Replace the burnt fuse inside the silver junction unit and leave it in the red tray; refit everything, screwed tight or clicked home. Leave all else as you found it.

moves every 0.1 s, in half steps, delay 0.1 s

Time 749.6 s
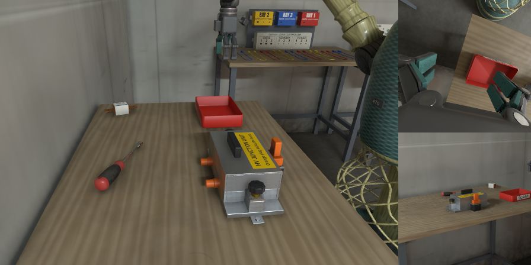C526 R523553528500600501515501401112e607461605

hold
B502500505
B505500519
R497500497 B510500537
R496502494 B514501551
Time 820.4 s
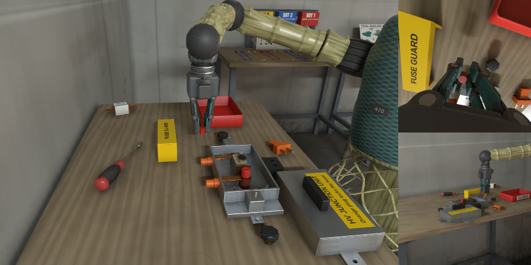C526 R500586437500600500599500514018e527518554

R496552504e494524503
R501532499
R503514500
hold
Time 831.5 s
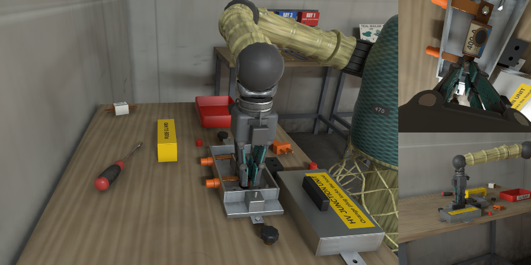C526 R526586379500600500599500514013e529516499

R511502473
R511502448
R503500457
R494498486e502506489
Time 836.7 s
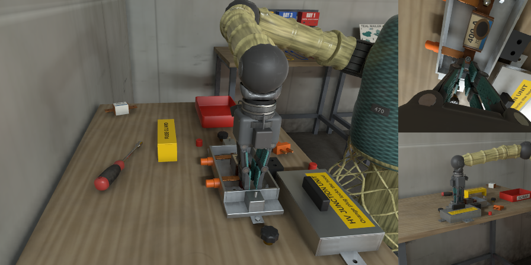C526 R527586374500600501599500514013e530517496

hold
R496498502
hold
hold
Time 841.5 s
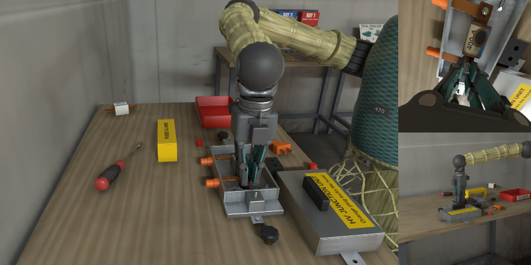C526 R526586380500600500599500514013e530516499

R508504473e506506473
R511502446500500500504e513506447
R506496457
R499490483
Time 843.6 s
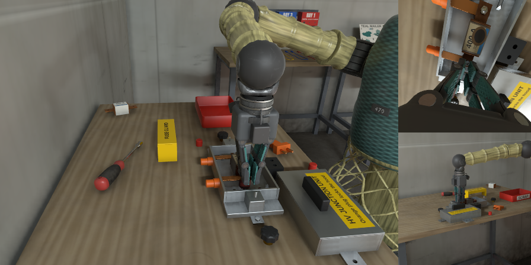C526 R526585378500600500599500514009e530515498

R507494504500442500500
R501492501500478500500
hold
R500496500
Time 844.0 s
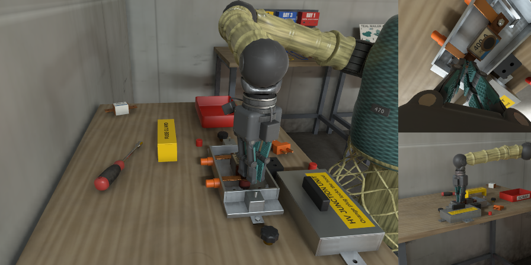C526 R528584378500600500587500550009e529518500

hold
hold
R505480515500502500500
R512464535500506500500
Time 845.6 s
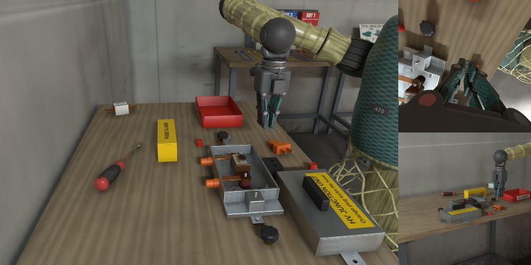C526 R547580438499600499598501521009e529510556

R522562565501510499500
R515570540501506499500e499534528
R507558517
R502536504
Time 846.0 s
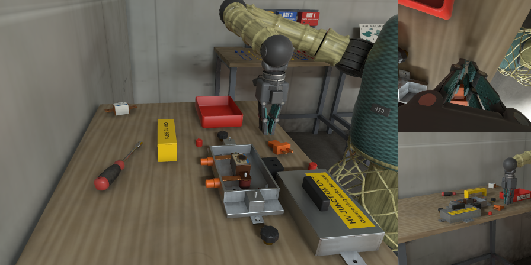C526 R552593451500600500599500514009e531516569

R501516501
hold
hold
hold
R500500500
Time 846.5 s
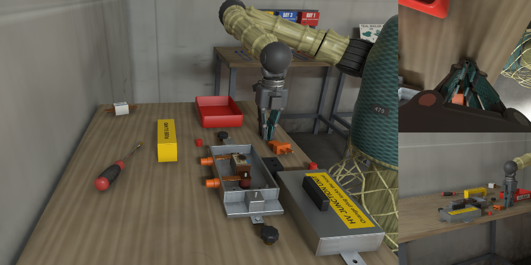C526 R552596451500600500599500514009e530518569

hold
hold
hold
R500500500500500500516
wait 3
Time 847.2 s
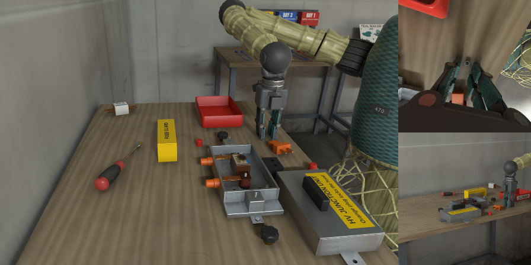C526 R552596451500600500599500514025e530518569

R498490496
R495468490
R488446478501500501509
R472436456e498472463
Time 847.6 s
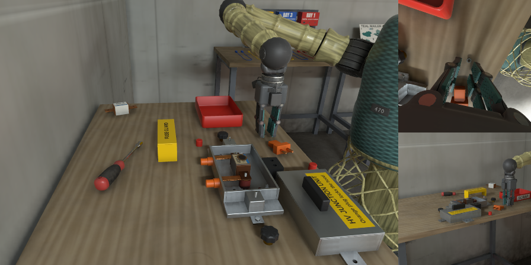C526 R551592450500600500599500514025e531516568

R456442436500500500500e492482447
R444460422e489482434
R442474415e487488421
R440484411e487496419
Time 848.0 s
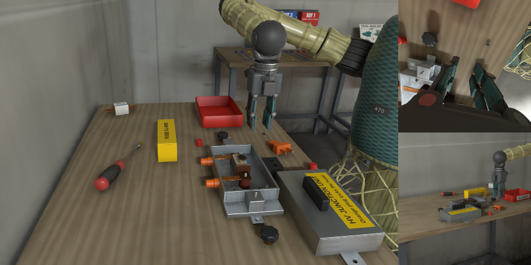C526 R541581436500600500599500514034e530511558

R437494411e489502417
R437500411e490504416
R443502419e492508423
R459502438
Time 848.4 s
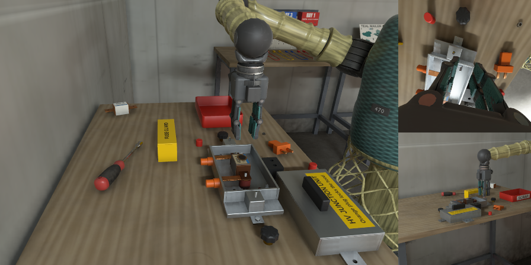C526 R528579416501600500599499514034e527511539

R472500462
R485500481
R492502490
hold
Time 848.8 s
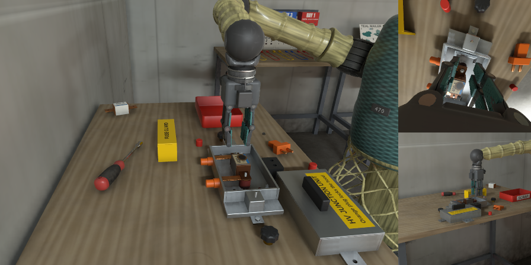C526 R522579409500600500599500514034e527511530

hold
hold
hold
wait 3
R501516499500500500482
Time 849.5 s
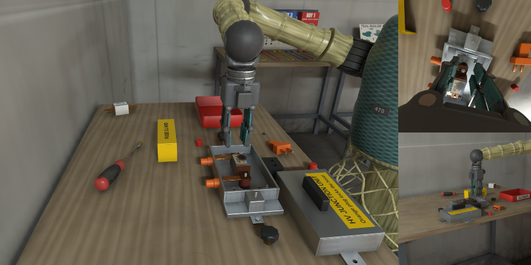C526 R522579409500600500599500514034e527511529

R501532499e494518497
R500534500e493522499
R500524500500500500490
R503512497
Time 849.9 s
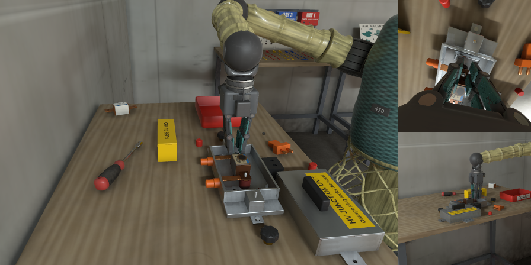C526 R522585409500600500599500514013e526514529

R503504497
R494500519
R489500542
R498498536
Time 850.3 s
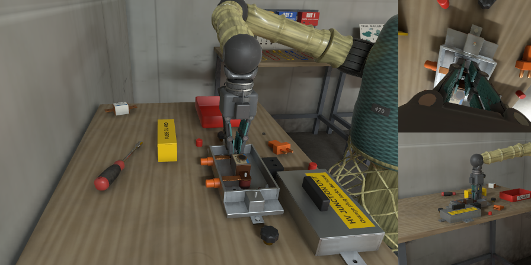C526 R522586411500600500599500514013e526515530

R508498510
R513498471e499504475
R510500447e499504450
R501502457e499504459
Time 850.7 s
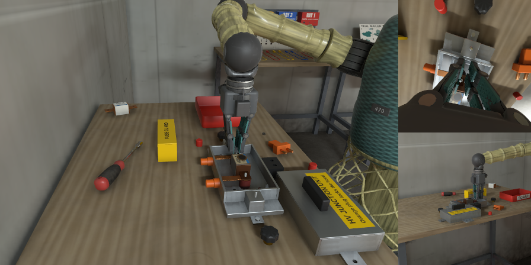C526 R522585411500600500599501514013e526514532

R493506483
R489504525
R490500553
R497498545
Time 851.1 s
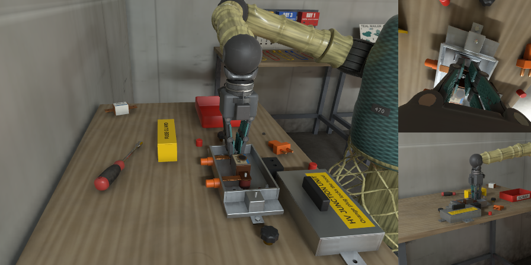C526 R522586410500600500599500514013e526515529

R507498517e499502516
R511498473e499504475
R511498446e500500446
R502500456
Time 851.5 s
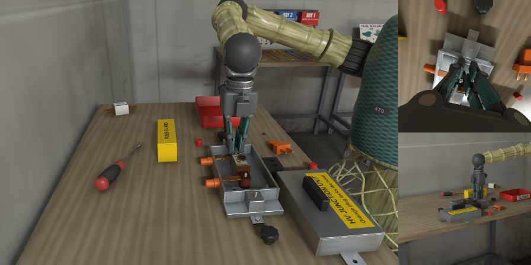C526 R522586410500600500599500514013e525515532

R494502486
R489500528
R490500553e499504552
R497498543
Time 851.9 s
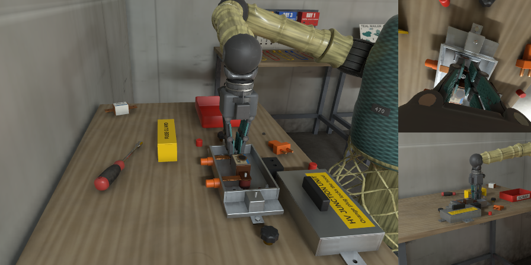C526 R522586410500600500599500514013e526515529

R506498514
R511498473
R511500448
R503500457
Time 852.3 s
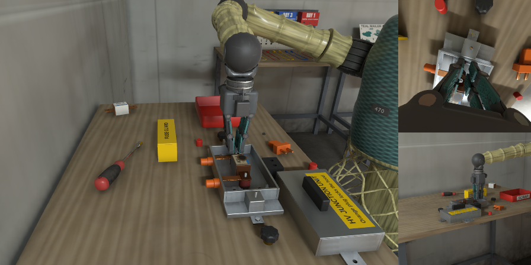C526 R522586410500600500599500514013e526515532

R495502485e498508487
R490500526e496512526
R489502552
R497498543
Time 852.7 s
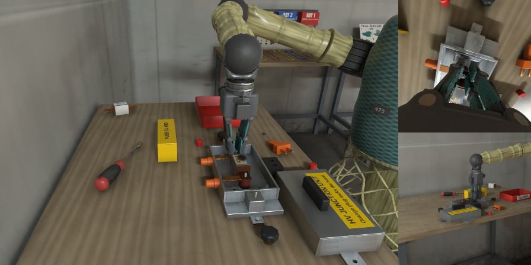C526 R522586410500600500599500514013e525515529

R505496515
R513498474
R511502448e500500449
R502502456e499506459
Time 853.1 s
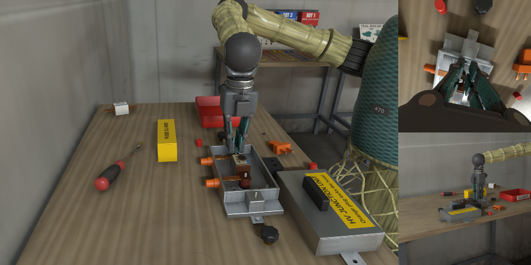C526 R522586410499600500599501514013e526514532

R495502485
R489500528
R490500553
R497498543
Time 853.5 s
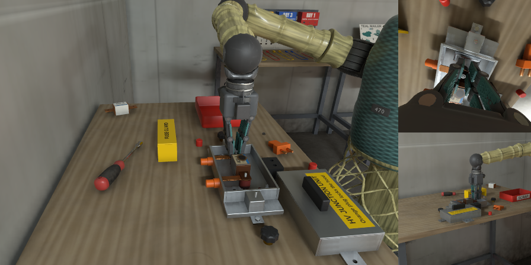C526 R522586410500600500599500514013e526515529

R505496515e499502513
R511498473e497506473
R510502447
R503502457
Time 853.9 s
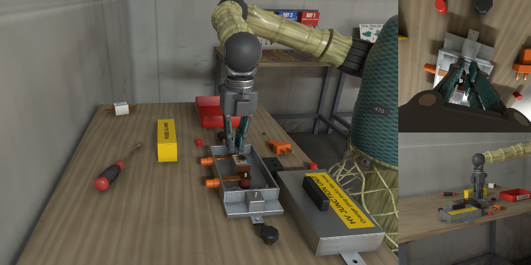C526 R522586410500600500599500514013e525515532

R495502488
R489500528
R490502550e498504550
R497498543
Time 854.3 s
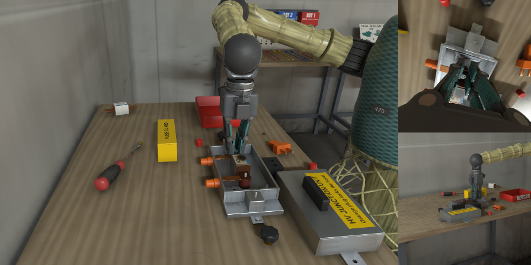C526 R522586410500600500599500514013e526514529

R506496514
R513498474
R511500448e500500449
R502502456e499506459
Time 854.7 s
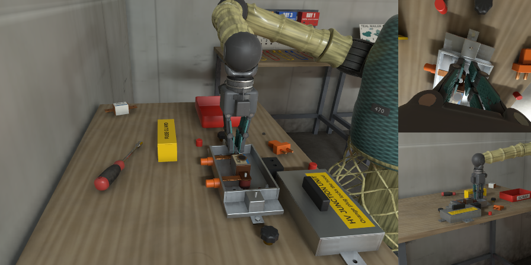C526 R522586410499600500599501514013e526514532

R495502485
R489500528
R491502551
R497500543
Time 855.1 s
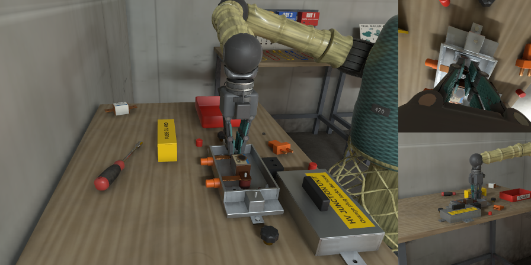C526 R522586410500600500599500514013e526515529

R505498515
R511498473e499502475
R511500448e497506449
R503502457
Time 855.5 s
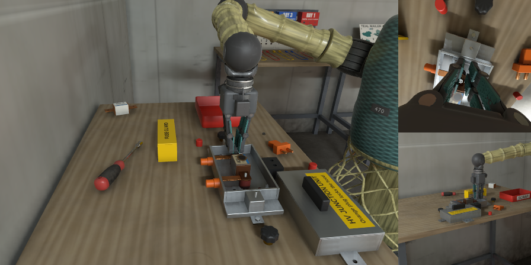C526 R522586410500600500599500514013e526514532

R495502485
R489500528
R490502553
R497498543e499502543
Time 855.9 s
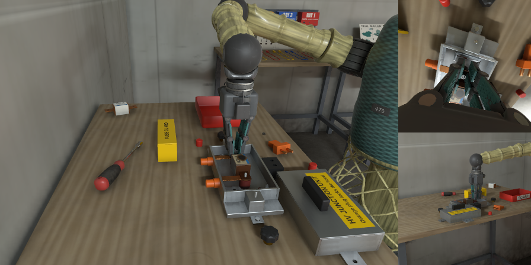C526 R522586410500600500599500514013e526515529

R506496514
R513498471
R513500447
R502502459e499504459
